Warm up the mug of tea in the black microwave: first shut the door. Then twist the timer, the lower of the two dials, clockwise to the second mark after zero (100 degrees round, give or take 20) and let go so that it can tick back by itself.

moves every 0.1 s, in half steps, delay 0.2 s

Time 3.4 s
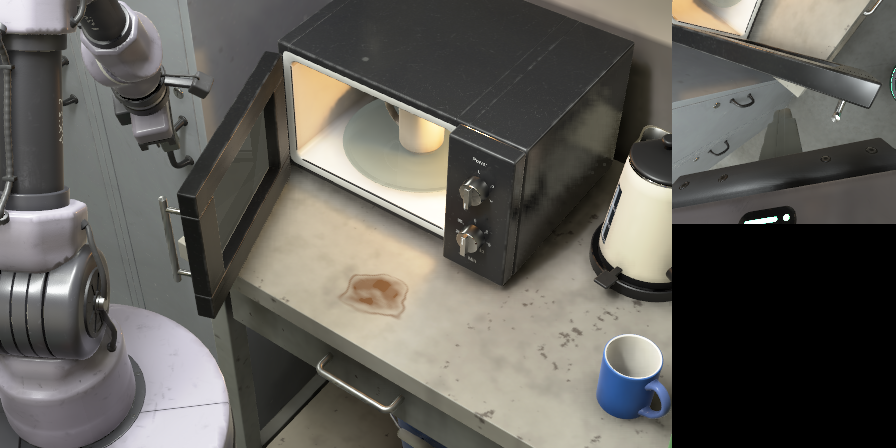C544 R436754550505591542517540410000e427626474

R545516487498508499500
R556506482501510498500
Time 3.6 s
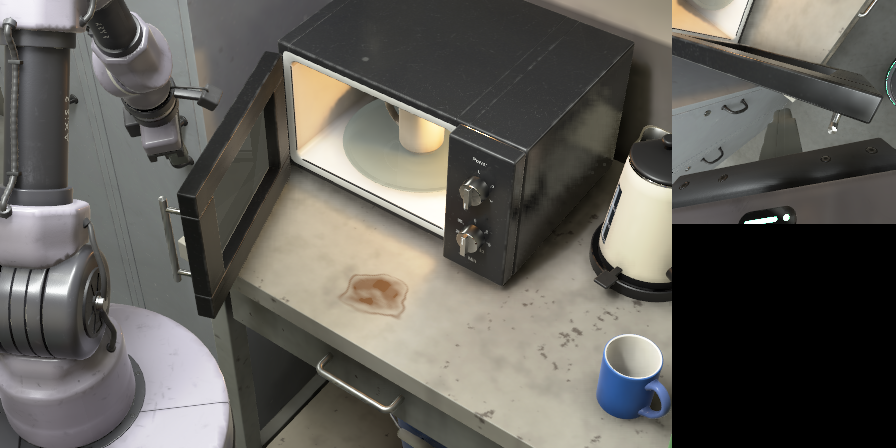C544 R439759549505592539516538409000e429629479

R568500481504512497500
R585500483504516497500
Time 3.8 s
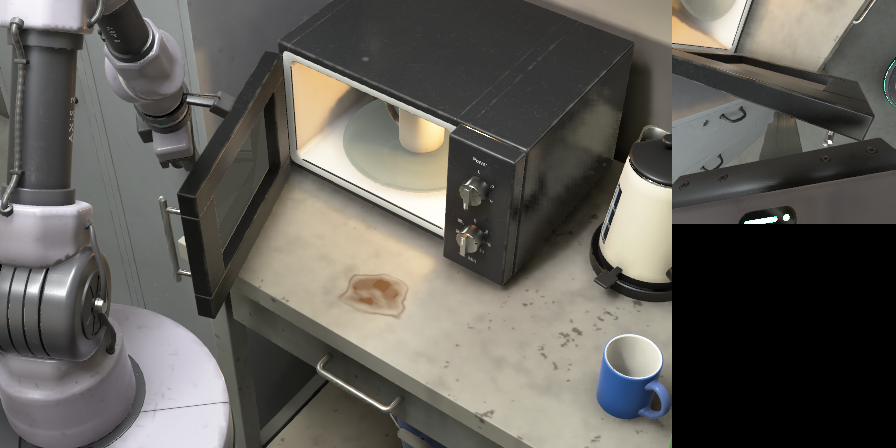C544 R444760548507592539513538408000e431630480

R598500485505518496500
R605498493507518495500
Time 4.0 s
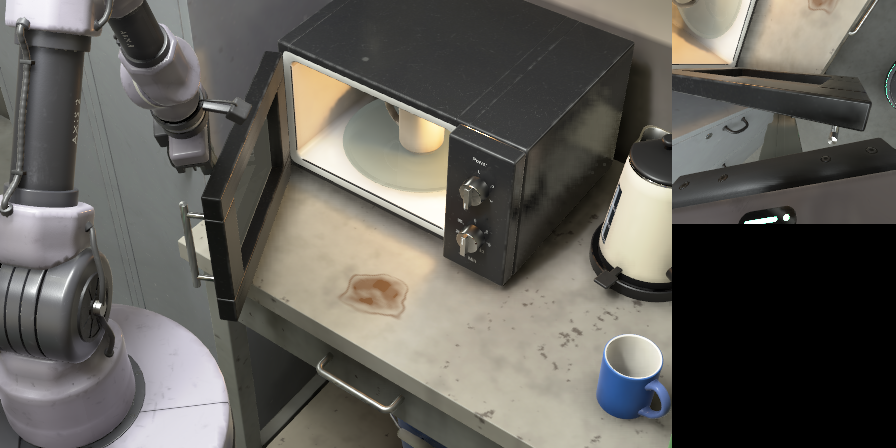C544 R451760546510591540508539408000e434630479

R608498499507518495500
R609498506508516493500
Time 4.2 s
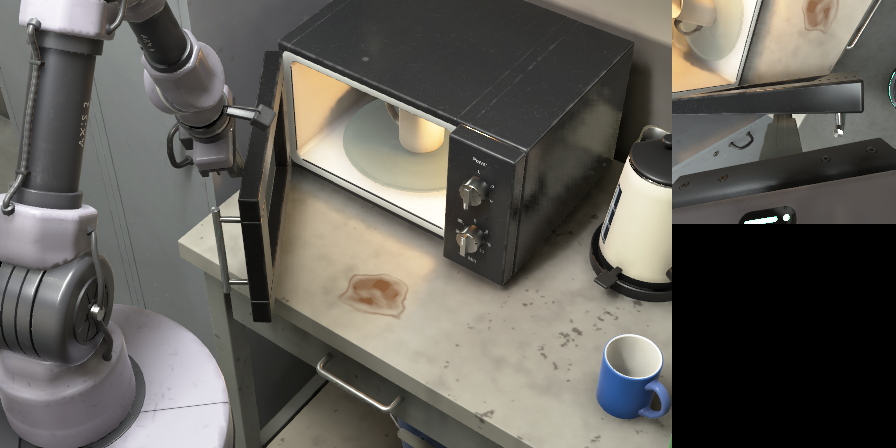C544 R461761544514590541502541409000e438630478

R608498517511514492500
R606498525512514490500
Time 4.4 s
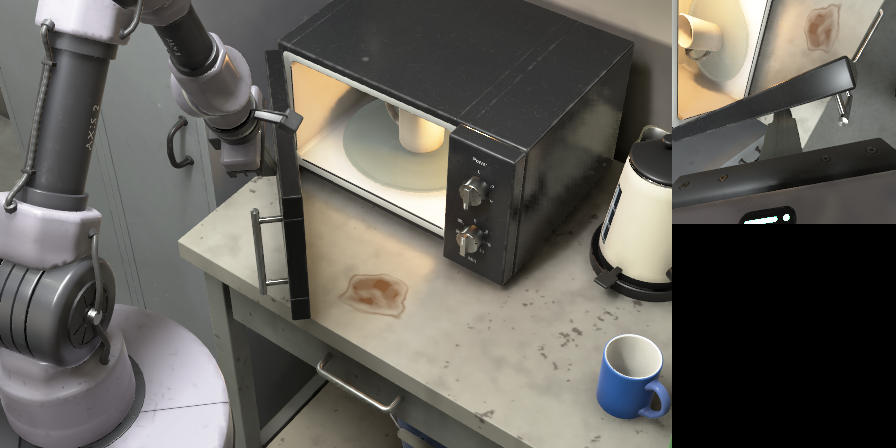C544 R472761545518589542497543410000e442631478

R603498532513512488500
R595498539513508488500
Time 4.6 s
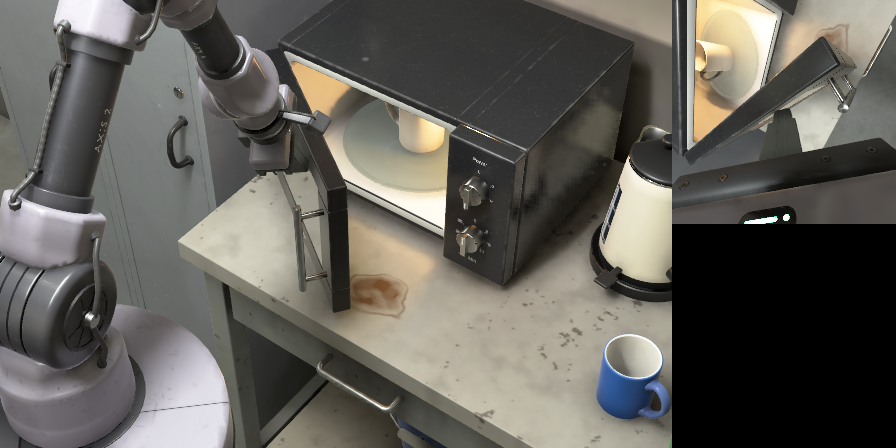C544 R484761547522587545494547412000e447634479

R585498545513506488500
R569498544513504488500
